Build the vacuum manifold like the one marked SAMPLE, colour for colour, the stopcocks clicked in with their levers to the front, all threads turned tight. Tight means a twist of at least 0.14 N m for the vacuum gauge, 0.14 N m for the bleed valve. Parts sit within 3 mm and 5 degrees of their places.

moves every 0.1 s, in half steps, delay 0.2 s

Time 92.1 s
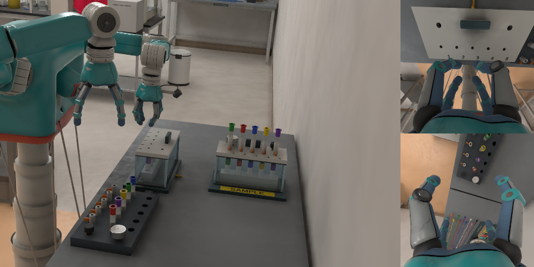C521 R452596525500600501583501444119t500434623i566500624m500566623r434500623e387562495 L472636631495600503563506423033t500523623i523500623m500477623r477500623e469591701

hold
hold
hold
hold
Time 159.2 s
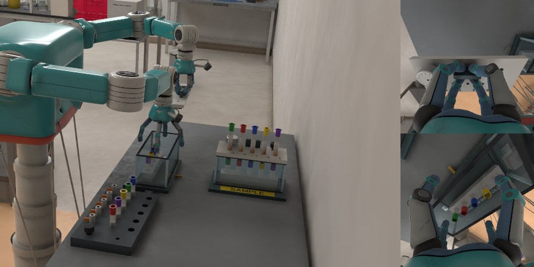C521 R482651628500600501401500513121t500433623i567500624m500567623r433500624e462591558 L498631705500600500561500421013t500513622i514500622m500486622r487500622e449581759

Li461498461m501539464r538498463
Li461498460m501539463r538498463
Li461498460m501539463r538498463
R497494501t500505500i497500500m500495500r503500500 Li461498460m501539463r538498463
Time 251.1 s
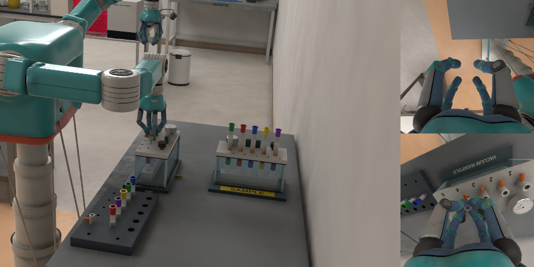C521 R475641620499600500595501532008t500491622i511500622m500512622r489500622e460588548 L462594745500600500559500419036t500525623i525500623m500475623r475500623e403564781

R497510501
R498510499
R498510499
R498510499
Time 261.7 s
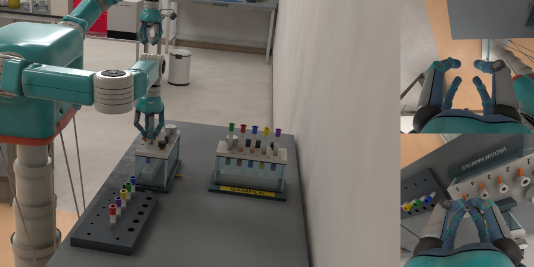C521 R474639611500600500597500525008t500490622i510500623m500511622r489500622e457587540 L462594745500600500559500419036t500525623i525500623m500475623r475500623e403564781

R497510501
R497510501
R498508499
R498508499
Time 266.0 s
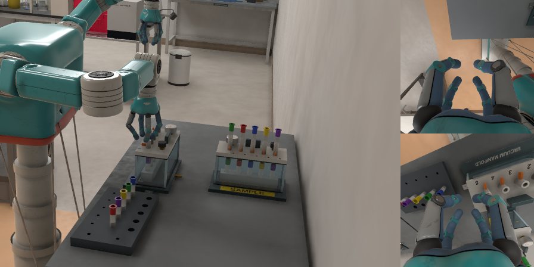C521 R471637597500600500594500535029t500478623i522500623m500521623r479500623e450586527 L462594745500600500559500419036t500525623i525500623m500475623r475500623e403564781

R479538411500478500500
R482538419498480499500
R483536431498484499500
R488530453500488500500
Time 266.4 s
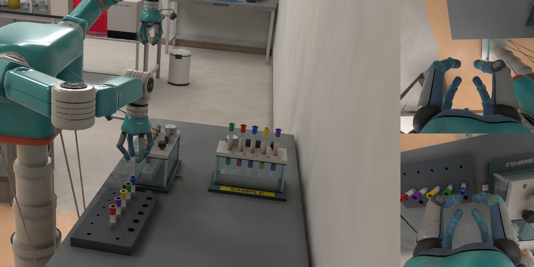C521 R467646578500600500587500549029t500478623i522500623m500521623r479500623e437588511 L462594745500600500559500419036t500525623i525500623m500475623r475500623e403564781

R492522474
R498512490
R499502497
hold
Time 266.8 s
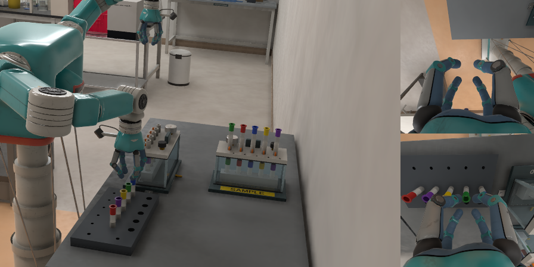C521 R465653567500600500582500557029t500478623i522500623m500521623r479500623e428590504 L462594745500600500559500419036t500525623i525500623m500475623r475500623e403564781

hold
hold
R500520500500498500500 Le496486500
R500544500
R498548499500498500500
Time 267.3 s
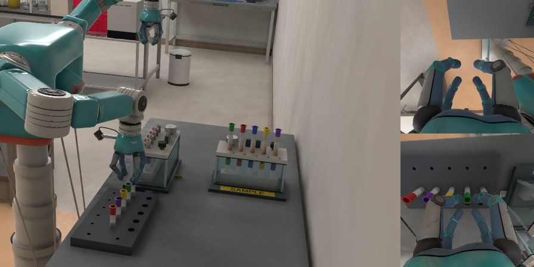C521 R465653566500600500582500557029t500478623i522500623m500521623r479500623e428590504 L462594745500600500559500419036t500525623i525500623m500475623r475500623e403564781

R498538499
R499518502
hold
hold
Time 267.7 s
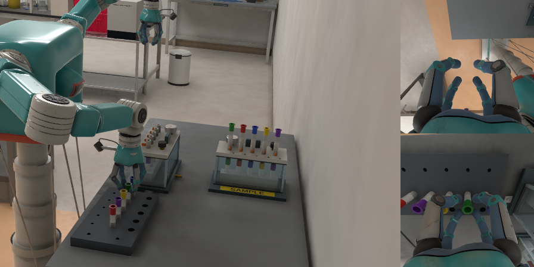C521 R465662566500600500581500558029t500478623i522500623m500521623r479500623e429594505 L462594745500600500559500419036t500525623i525500623m500475623r475500623e403563781

hold
Rt500504500i496500500m500494500r505500500
hold
R498498499i495500501r505500500
Rt500504500i495500500m500494499r506500499
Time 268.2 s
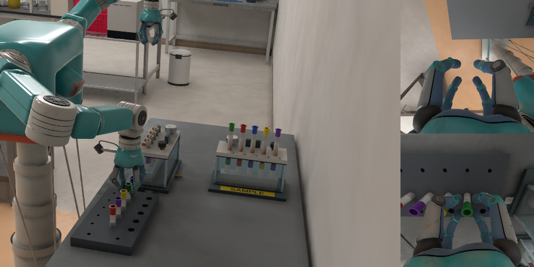C521 R465663567500600500581500558026t500480623i520500623m500519624r480500623e429595505 L462594745500600500559500419036t500525623i525500623m500475623r475500623e403563781

Rt500504501i495500500m500494500r506500500
Rt500504501i494500500r505500500
Rt500505500i494500500m500495500r505500500
Ri494500500m500498500r506500500
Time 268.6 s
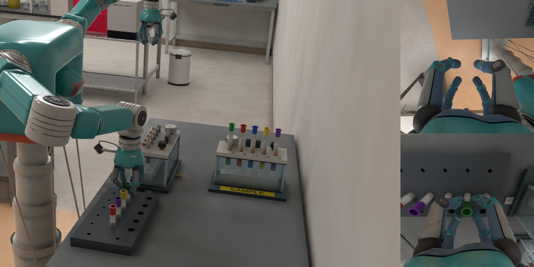C521 R465663567500600500581500558015t500485623i515500623m500513623r487500623e429595505 L462594745500600500559500419036t500525623i525500623m500475623r475500623e403563781

Rt500506497i492500496m500491496r508500496
Rt500513492i480500487m500479487r520500487
Rt500521486i471500477m500470477r529500477
Rt500522485i470500476m500470476r529500476
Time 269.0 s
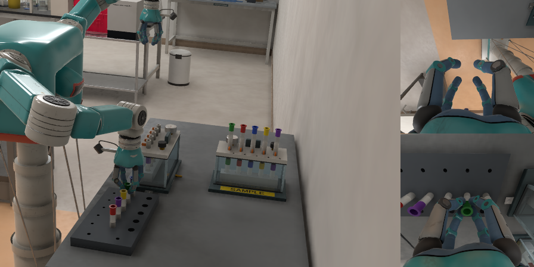C521 R465663567500600500581500558011t500487624i513500624m500511624r489500624e429595505 L462594745500600500559500419036t500525623i525500623m500475623r475500623e403563781

R499486502t500521486r528500478
R499464502m500471478
R501436503
R502412510m500472478
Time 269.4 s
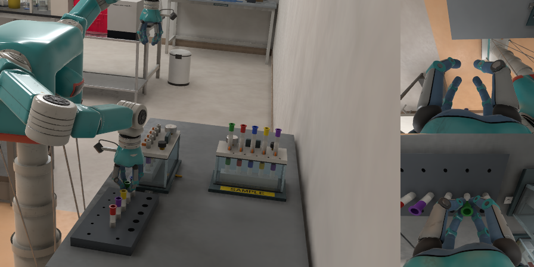C521 R465662567500600500581500558008t500488623i512500623m500509623r490500622e429594505 L462594745500600500559500419036t500525623i525500623m500475623r475500623e403563781

R505404528
R508410554
R513424578
R517440593499498502500e574482570
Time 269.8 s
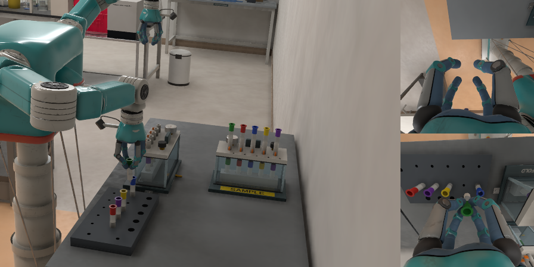C521 R465644571500600500581500558008t500488623i512500623m500509623r490500622e430587506 L462594745500600500559500419036t500525623i525500623m500475623r475500623e403563781

R518450600e574482579
R518454602e567478585
R517458604e561484589
R518466607e555486597 Le502504501
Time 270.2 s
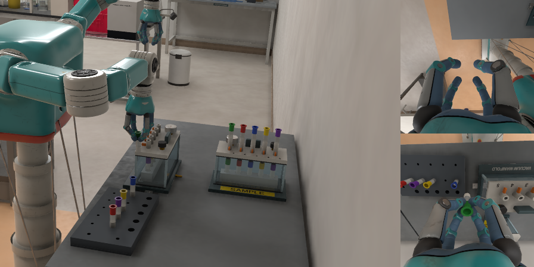C521 R469632591499600499581501559008t500488623i512500623m500509623r490500622e445582520 L462594745500600500559500419036t500525623i525500623m500475623r475500623e403562781

R519472609501498498500
R519484609
R521486610
R519490609
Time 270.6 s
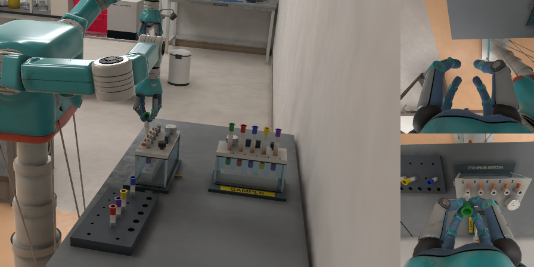C521 R473625614499600499580501560008t500488623i512500623m500509623r490500622e456579540 L462594745500600500559500419036t500525623i525500623m500475623r475500623e403563781

R518494607
R516500601501498498500
R513508578
R507518547
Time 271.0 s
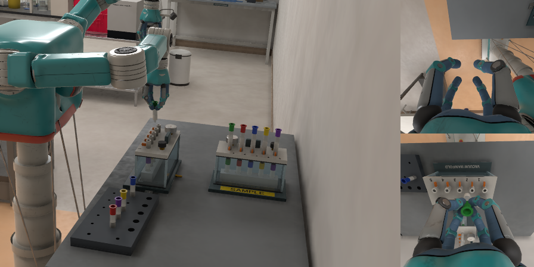C521 R477624637499600499580501560008t500488623i512500623m500509623r490500622e462577564 L462594745500600500559500419036t500525623i525500623m500475623r475500623e403563781

R504516521
R499508506
hold
hold
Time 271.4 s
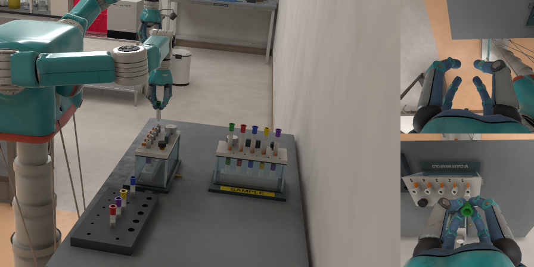C521 R478628646500600500580501560008t500488623i512500623m500509623r490500622e462579576 L462594745500600500559500419036t500525623i525500623m500475623r475500623e403563781

Ri470500476m501472479r527500480
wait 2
R501500498501500503500
R503502499501500507500
R504506500503500508500
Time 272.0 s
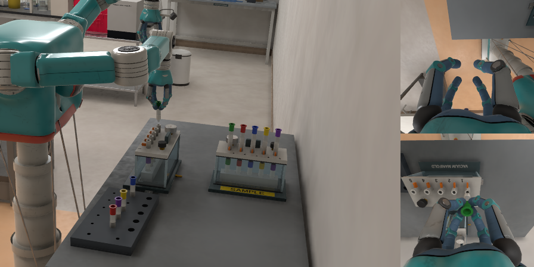C521 R478628646500600500580500560008t500488623i512500623m500509623r490500622e462579576 L462594745500600500559500419036t500525623i525500623m500475623r475500623e403563781

R502508501
R500510500
R498510499i470499476m501472479r527499480
R498510499i470499476m501472479r527499480
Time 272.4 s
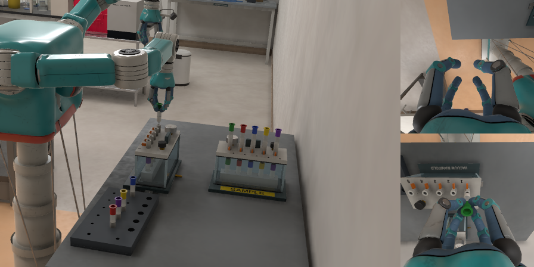C521 R479630646495600501580503560008t500488623i512500623m500509623r490500622e462581576 L462594745500600500559500419036t500525623i525500623m500475623r475500623e403563781

R498508499i470499476m501472479r527499480
R498508499i470499476m501472479r527499480
R498514499i470499476m501472479r527499480
R498516499i470499476m501472479r527499480
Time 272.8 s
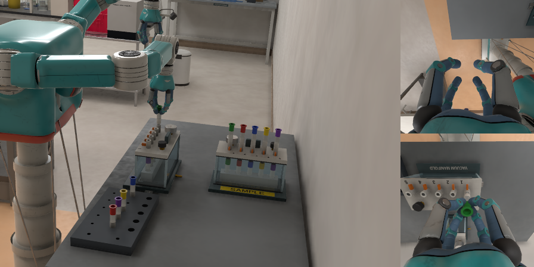C521 R479632646496600501580503560008t500488623i512500623m500509623r490500622e462582575 L462594745500600500559500419036t500525623i525500623m500475623r475500623e403563781

R498514499i470499476m502472479r527499480
R498516499i470499476m502472479r527499480
R498520499i470499476m502472479r527499480
R498526499i471500478m500471477r528500478
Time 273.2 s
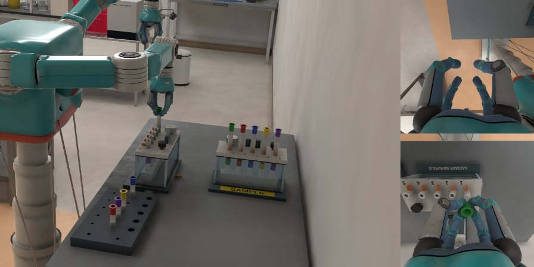C521 R479633646496600502580502560008t500488623i512500623m500509623r490500622e462583575 L462594745500600500559500419036t500525623i525500623m500475623r475500623e403563781

R498530499
R502498501500500500500
R500498500499500502500
hold
hold
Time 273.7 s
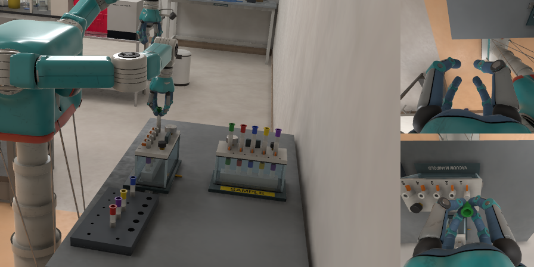C521 R479633646496600502580502560008t500488622i512500622m500509622r491500622e462583575 L462594745500600500559500419036t500525623i525500623m500475623r475500623e403563781

hold
hold
R496500498498500499500
R496496498
